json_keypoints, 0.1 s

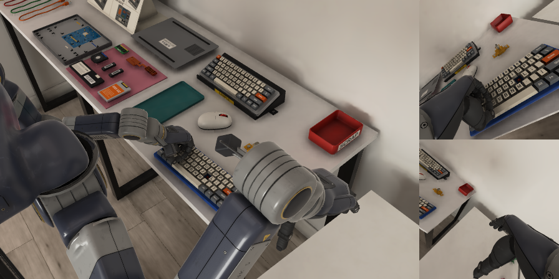R 334 -489 366, 0 0 -100, 100 0 0, 96, tips 15 -12 123, 21 106 124, 4 106 125, -13 107 122, -28 104 102. L 439 0 37, 0 0 -100, -100 -1 0, 0, tips 17 -40 107, 19 -52 109, 6 -43 74, -10 -41 66, -21 -39 60. Base. Camera -2 -676 920, 44 55 -71, 74 -67 -5
{"right": {"points": [334.1, -489.6, 486.0, 275.8, -489.4, 366.2, 391.8, -489.3, 365.9], "thumb": [14.9, -12.0, 123.1], "index": [21.1, 105.6, 124.2], "middle": [3.9, 106.3, 125.3], "ring": [-12.6, 106.7, 121.6], "little": [-28.1, 104.4, 102.2]}, "left": {"points": [438.9, -0.2, 156.6, 429.1, -0.4, 36.6, 449.1, -0.2, 36.6], "thumb": [17.4, -39.7, 106.8], "index": [19.0, -51.9, 108.6], "middle": [5.9, -43.4, 74.3], "ring": [-9.6, -40.5, 66.0], "little": [-21.2, -39.1, 59.9]}, "base": [0.0, 0.0, 0.000]}

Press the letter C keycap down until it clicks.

{"right": {"points": [334.0, -489.9, 486.0, 275.7, -489.6, 366.1, 391.7, -489.6, 365.8]}, "left": {"points": [439.6, -1.5, 145.2, 429.8, -1.6, 25.2, 449.9, -1.5, 25.3], "thumb": [17.6, -41.7, 105.1], "index": [19.5, -49.3, 107.1], "middle": [5.9, -43.5, 71.8], "ring": [-9.6, -40.6, 63.5], "little": [-21.2, -39.1, 57.4]}}
